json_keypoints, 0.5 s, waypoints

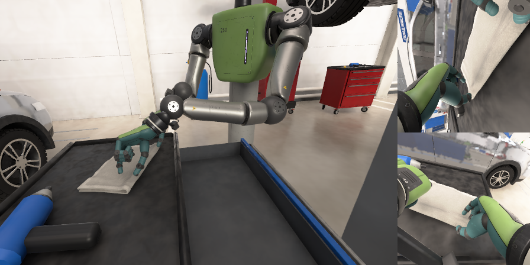R 550 -69 864, 34 19 -92, 54 -84 2, 19, tips 15 23 124, 15 71 125, 6 44 74, -10 41 66, -21 39 59. L 695 20 865, 56 29 -78, -50 87 -4, 19, tips 15 -23 124, 15 -71 125, 6 -43 74, -10 -40 66, -22 -39 59. Camera 877 465 1163, -68 -62 -40, -66 75 -4
{"right": {"points": [509.1, -92.3, 974.7, 539.3, -52.6, 863.8, 560.3, -85.4, 864.6], "thumb": [15.0, 23.2, 124.2], "index": [15.0, 70.8, 125.3], "middle": [6.4, 43.6, 73.8], "ring": [-9.6, 40.6, 65.7], "little": [-21.4, 38.8, 59.4]}, "left": {"points": [627.6, -14.6, 957.9, 685.3, 37.0, 864.1, 704.8, 3.1, 865.7], "thumb": [15.3, -22.9, 124.3], "index": [15.1, -70.8, 125.2], "middle": [6.3, -43.1, 73.9], "ring": [-9.7, -40.4, 65.5], "little": [-21.5, -39.4, 59.3]}}

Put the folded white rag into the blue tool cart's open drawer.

{"right": {"points": [507.6, -82.1, 946.1, 537.6, -42.3, 835.2, 558.7, -74.4, 836.0], "thumb": [15.3, 23.7, 124.1], "index": [14.5, 71.1, 125.4], "middle": [6.3, 43.7, 74.0], "little": [-21.4, 38.8, 58.9]}, "left": {"points": [625.5, -2.7, 930.2, 682.3, 49.1, 836.0, 702.5, 15.5, 837.9], "thumb": [15.3, -23.0, 124.3], "index": [15.5, -71.1, 125.1], "middle": [6.1, -43.3, 73.5], "ring": [-9.7, -40.4, 65.7], "little": [-21.1, -39.6, 59.4]}}
